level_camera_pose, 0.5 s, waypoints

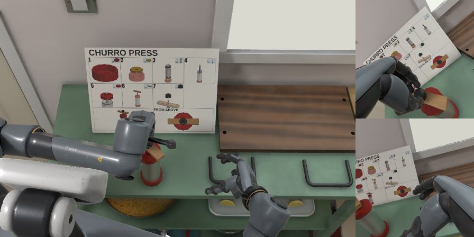R 110 1022 493, -70 65 29, 39 1 92, 88, tips 17 -5 123, 28 99 125, 6 99 125, -13 40 66. L -79 981 579, 0 100 0, -4 0 -100, 18, tips 17 -30 124, 25 -65 125, 6 -64 125, -13 -41 67. Base. Camera 1223, 0 84 55, 100 0 0
R528755373430565529539501592088t500500500i500500500m500500500r500500500 L480745395500600500496500400018t500500500i500500500m500500500r500500500 B500500500

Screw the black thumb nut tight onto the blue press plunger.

R527755373430565529539501592088r500500499 L480747395500600500450500413001t500493498i500504499m500504499r500500497
